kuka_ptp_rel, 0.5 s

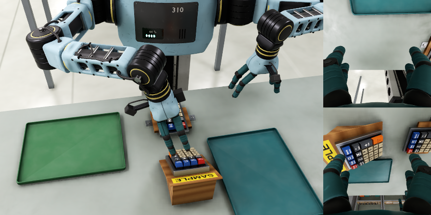R joints 93 19 -80 84 102 -86 -124, 479 26 155, -5 30 -95, -99 -17 0, 112, tips 19 -66 131, 19 66 131, -19 66 131, -19 -65 131. L joints 99 87 -83 142 -72 101 -23, 286 274 134, -8 -2 -100, 18 -98 0, 112, tips 19 66 131, 19 -66 131, -19 -66 131, -19 66 131. Torso joints 658. Base. Camera 1044 -3 781, -72 -1 -70, -1 100 0

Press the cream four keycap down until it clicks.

END
